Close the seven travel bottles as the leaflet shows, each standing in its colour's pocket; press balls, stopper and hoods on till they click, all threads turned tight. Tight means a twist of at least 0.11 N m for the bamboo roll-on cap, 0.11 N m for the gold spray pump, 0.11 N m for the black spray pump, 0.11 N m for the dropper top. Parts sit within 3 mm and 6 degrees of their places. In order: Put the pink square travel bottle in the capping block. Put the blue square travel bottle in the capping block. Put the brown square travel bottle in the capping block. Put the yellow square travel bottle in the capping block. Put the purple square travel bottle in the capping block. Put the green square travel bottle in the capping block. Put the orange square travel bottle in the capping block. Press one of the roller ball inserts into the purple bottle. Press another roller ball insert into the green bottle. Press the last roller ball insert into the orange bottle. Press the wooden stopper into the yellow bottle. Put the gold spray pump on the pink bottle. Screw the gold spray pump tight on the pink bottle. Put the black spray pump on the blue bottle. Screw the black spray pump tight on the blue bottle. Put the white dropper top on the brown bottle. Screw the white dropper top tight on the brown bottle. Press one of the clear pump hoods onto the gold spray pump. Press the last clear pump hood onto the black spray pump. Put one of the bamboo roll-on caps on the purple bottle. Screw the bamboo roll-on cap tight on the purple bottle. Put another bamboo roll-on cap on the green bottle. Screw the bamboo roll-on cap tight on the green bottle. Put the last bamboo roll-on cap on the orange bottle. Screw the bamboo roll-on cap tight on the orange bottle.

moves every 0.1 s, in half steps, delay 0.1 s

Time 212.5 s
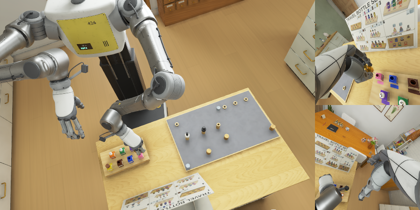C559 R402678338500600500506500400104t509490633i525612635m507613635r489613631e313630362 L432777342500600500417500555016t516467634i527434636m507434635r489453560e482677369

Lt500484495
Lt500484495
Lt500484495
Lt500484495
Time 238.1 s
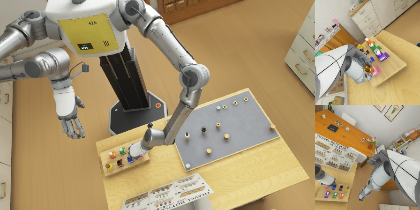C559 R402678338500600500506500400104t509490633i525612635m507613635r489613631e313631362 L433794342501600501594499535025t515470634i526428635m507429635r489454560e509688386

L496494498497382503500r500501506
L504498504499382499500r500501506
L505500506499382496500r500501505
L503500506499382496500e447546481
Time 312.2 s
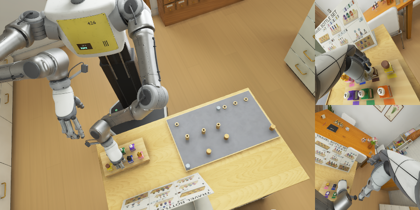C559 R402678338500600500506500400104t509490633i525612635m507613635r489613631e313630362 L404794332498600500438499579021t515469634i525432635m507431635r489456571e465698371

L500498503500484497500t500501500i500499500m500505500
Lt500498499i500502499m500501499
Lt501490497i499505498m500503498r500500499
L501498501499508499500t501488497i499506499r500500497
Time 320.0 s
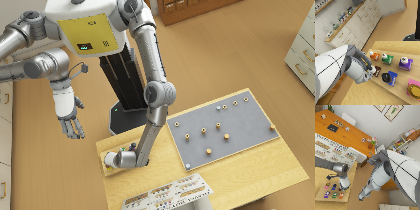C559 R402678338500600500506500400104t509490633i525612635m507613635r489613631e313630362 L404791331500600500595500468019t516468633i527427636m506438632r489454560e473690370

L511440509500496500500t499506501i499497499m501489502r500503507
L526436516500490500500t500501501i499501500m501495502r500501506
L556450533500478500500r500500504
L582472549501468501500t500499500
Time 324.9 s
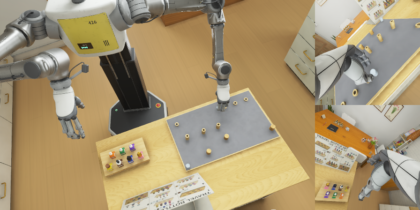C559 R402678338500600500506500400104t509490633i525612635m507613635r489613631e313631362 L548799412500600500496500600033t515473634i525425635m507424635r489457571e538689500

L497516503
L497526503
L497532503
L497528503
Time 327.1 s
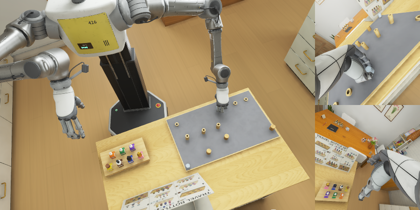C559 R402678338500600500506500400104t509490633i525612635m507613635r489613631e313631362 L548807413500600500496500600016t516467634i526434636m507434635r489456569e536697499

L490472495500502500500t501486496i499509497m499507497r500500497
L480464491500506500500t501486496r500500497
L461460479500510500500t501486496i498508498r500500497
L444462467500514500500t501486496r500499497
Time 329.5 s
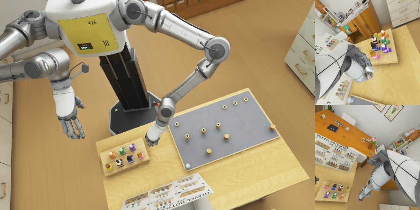C559 R402678338500600500505500400104t509490633i525612635m507613635r489613631e313630362 L453780355500600501569500572016t516467634i526435635m507435635r489453560e535685417

L415486451499520501500t500486496
L426494457499518501500t500486496
L443504469500514500500t500486496
L457512477500510500500t500486496
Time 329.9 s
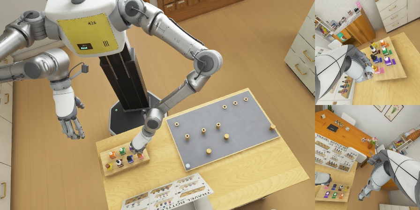C559 R402678338500600500505500400104t509490633i525612635m507613635r489613631e313630362 L437779344500600500579500561016t516467634i526435635m507435635r489453560e523683399

L475516488t500486496
L487512495t500486496
L496506501t500486496
Lt500486496
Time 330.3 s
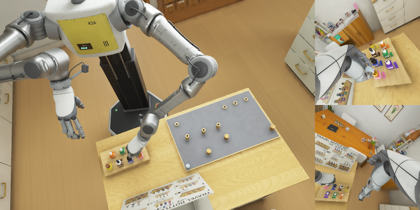C559 R402678338500600500506500400104t509490633i525612635m507613635r489613631e313630362 L432782342500600501581500559016t516467634i526435635m507435635r489453560e518684393

Lt500486496
Lt500486496
Lt500486496
Lt500486496
Lt500482495i498510497m500508497
L501500501t501473490i497515495m499512495r500501501
L500504500t502470488i497516494m499514494
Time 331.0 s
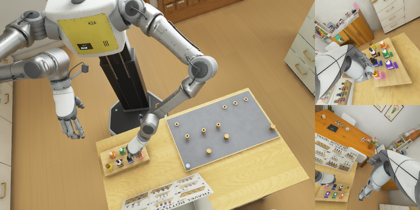C559 R402678338500600500506500400104t509490633i525612635m507613635r489613631e313630362 L432782342499600500581500559015t516466634i526435635m507435635r489453560e518685393

L500508500t502469487i496517493m499514493
L499510501t502470488i496518493r500499499
L497510503t502470488
L497510503t502470488
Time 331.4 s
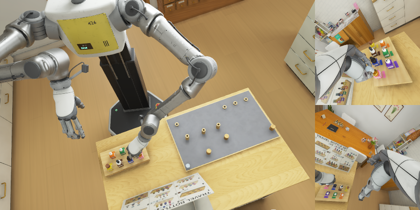C559 R402678338500600500506500400104t509490633i525612635m507613635r489613631e313630362 L432784341500600500581500559014t516465634i526435636m506436635r489454561e517686393

L497510503t502470488
L500510503t502470488
L500510503t501470488
L499510501t501470488
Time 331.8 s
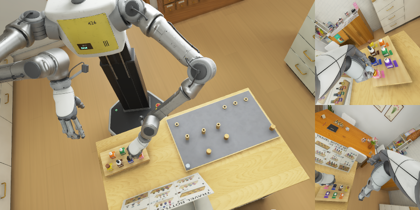C559 R402678338500600500506500400104t509490633i525612635m507613635r489613631e313630362 L432786342500600501581500559014t516466634i526435636m506436635r489453560e517688394

L497510503t501470488
L499510501t501470488
L499508501t501470488
L499508501t501470488
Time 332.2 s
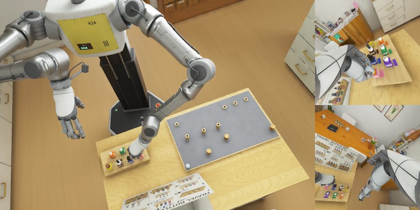C559 R402678338500600500506500400104t509490633i525612635m507613635r489613631e313630362 L432789342500600501581500559014t516466634i526435636m506436635r489453560e516690394

L498512504t501470488m500513494
L498516504t501469488
L500520503t501469488
L500522503t501469487
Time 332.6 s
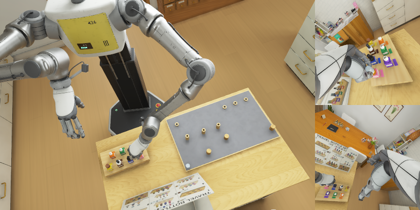C559 R402678338500600500506500400104t509490633i525612635m507613635r489613631e313630362 L432789341499600500581501559014t516466634i526435635m506436635r489453560e516691394

L499498501t504469487i497516494
L500498503t504469487
Lt503469487m500514493
Lt503469488
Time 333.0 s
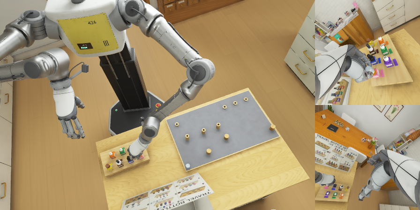C559 R402678338500600500506500400104t509490633i525612635m507613635r489613631e313631362 L432789341499600500581500559014t516466634i526435635m506436635r489453560e516691394

Lt503469488m499514493
Lt504469487
Lt503475491i497513496m499512495
L499498501t501490497i499505498m500504498
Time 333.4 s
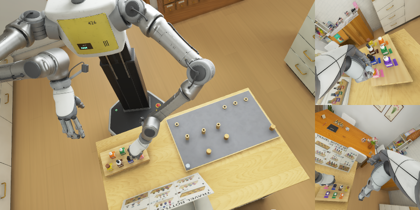C559 R402678338500600500506500400104t509490633i525612635m507613635r489613631e313630362 L432789341499600500581500559014t516466634i526435635m506436635r489453560e516691394

L500494500t500501500i501500500m501500500
L500492500i500499500m501499500
L499492501
L497488503t500500499i499499500m500499500
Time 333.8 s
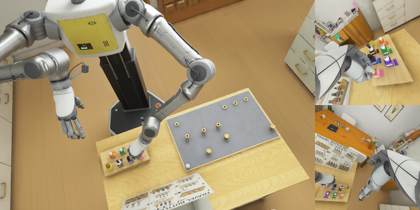C559 R402678338500600500506500400104t509490633i525612635m507613635r489613631e313631362 L432789341499600500581500559018t515468634i527433636m507434635r489453560e516690394

L499482501t500502500i500498500m500498500
L501470501t499505500i500493500m500493500r500501503
L507462502t499507500i500492500m500491500r500501505
L531466495500494500500t499504500r500501506
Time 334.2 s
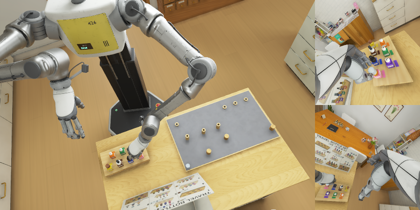C559 R402678338500600500506500400104t509490633i525612635m507613635r489613631e313630362 L433784341499600500581500559027t515472634i526428636m507429635r489454562e517688394

L558478489500488500500t500501500m500497500r500501506
L584494484500482500500i499500500r500502505
L600508480500478500500r500502504
L605518481500478500500
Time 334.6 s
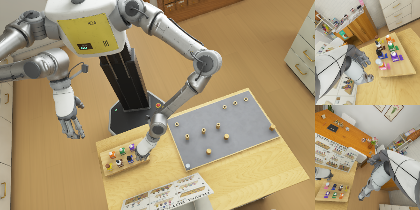C559 R402678338500600500506500400104t509490633i525612635m507613635r489613631e313630362 L446781338499600500575500566034t514474634i526424636m507424635r489456569e523683398

L605522481500478500500
L603522478499478499500
L604524479500478497500
L602526480499478499500
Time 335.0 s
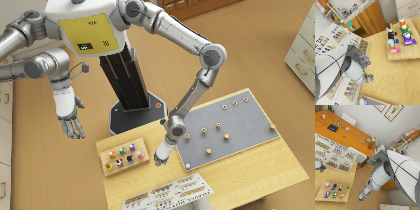C559 R402678338500600500506500400104t509490633i525612635m507613635r489613631e313630362 L468786333499600500563500577033t514474634i525425636m507424635r489457571e529683406

L601526479499478499500
L591530483500480500500
L577528485500482500500
L557530490499486499500
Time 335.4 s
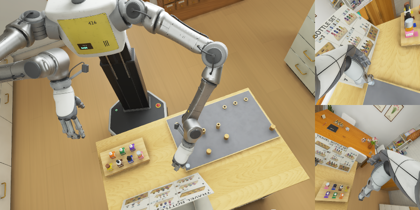C559 R402678338500600500506500400104t509490633i525612635m507613635r489613631e313630362 L489792329499600501551500586033t514474634i525425636m507424635r489457571e531685411

L537530493499490499500
L520526498
L508516500
L501508501
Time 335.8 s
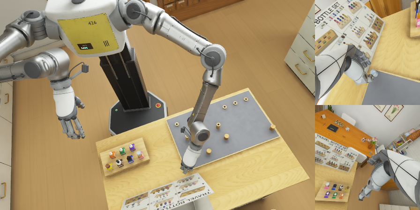C559 R402678338500600500506500400104t509490633i525612635m507613635r489613631e313630362 L496798327499600501546500589033t514474634i525425636m507424635r489457571e530690412

hold
hold
hold
L498508504499498499500
L497520506
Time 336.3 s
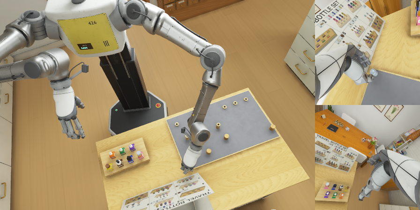C559 R402678338500600500506500400104t509490633i525612635m507613635r489613631e313630362 L496799327499600500546500589033t514474634i525425636m507424635r489457571e530691412

L497528506500498500500
L497530503
L497522500
L499512501
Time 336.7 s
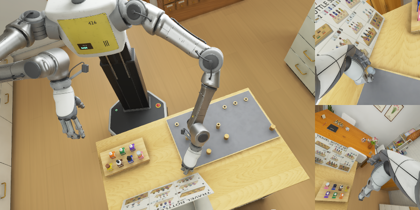C559 R402678338500600500506500400104t509490633i525612635m507613635r489613631e313630362 L496805328499600500545500589033t514474634i525425636m507424635r489457571e528696412

L497504503
hold
L497498503
hold
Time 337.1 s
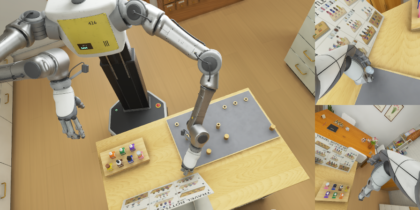C559 R402678338500600500506500400104t509490633i525612635m507613635r489613631e313630362 L496807327499600500545500589033t514474634i525425636m507424635r489457571e527698412

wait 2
Lt501497500i500505500m499504500
L499500501t501495500i500506500m499505500
Li500507499m500505500
Lt501496500i500507499m500505500
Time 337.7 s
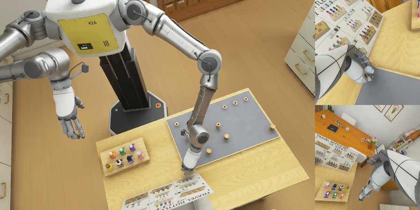C559 R402678338500600500506500400104t509490633i525612635m507613635r489613631e313630362 L496807327500600500545500589025t515471634i525430636m507429635r489457571e527698412

Lt501496500i500506500m500505500
Lm500505500
Lt500501500i500499500m500505500
Lt500499499i500502499m500501499
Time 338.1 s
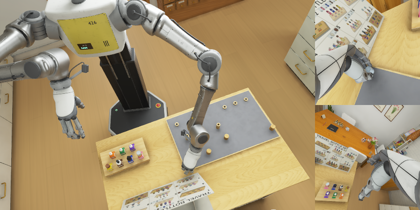C559 R402678338500600500506500400104t509490633i525612635m507613635r489613631e313630362 L496807327499600500545500589018t515469634i526435636m507434636r489457571e527698412

Lt501492498i500505498m500502498
L497496503t501487497i499507498m500503498r500500497
L497490503t501488498
L497482503t501490498m500504499r500500497
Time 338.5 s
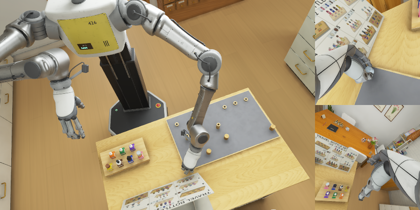C559 R402678338500600500506500400104t509490633i525612635m507613635r489613631e313630362 L496807327500600500545500589016t516467634i526435635m507435635r489457569e527698412

L489472505t501490497r500500497
L476462506500498500500t501490497i499507498r500500497
L457456507500496500500
L435454509500492500500t501489497m499505498r500499497e504492502
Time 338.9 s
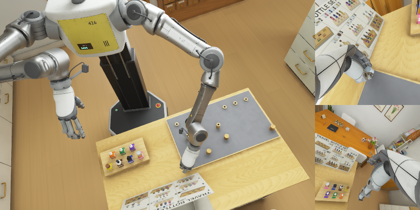C559 R402678338500600500506500400104t509490633i525612635m507613635r489613631e313630362 L494801328500600500544500590016t516467634i526435635m507435635r489457565e529695413

L415456512500490500500t501487497i498508498m499506498e499504501
L399456513500490500500t501486496m500506497r500499497
L392460514500490500500t501486496r500499498
L391462515500490500500t501486496r500499498
